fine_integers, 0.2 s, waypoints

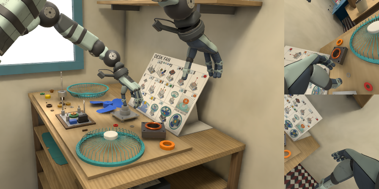R 620 -261 312, 0 0 -100, 100 0 0, 81, tips 13 -10 103, 18 89 104, 3 90 105, -11 90 102. L 623 116 107, -1 -2 -100, -56 83 -1, 36, tips 12 -16 104, 20 -64 105, 6 -64 105, -8 -34 55. Base. Camera 122 -782 469, 50 81 -30, 86 -52 4
62021,-26148,31198,-22207,-22209,4,8060,1253,-1035,10329,1775,8899,10427,330,8963,10528,-1055,8991,10218,62298,11558,10666,9211,-29851,201,3557,1223,-1568,10438,1977,-6374,10549,568,-6396,10523,-850,-3401,5519,0,0,0

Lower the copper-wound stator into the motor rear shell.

62058,-26154,31168,-22191,-22197,-4,8060,1251,-1032,10330,1776,8897,10428,329,8961,10529,-1056,8988,10219,65698,7207,10186,11538,-29109,145,3590,1236,-1542,10439,1999,-6349,10546,565,-6404,10520,-848,-3401,5530,-10,-9,-1
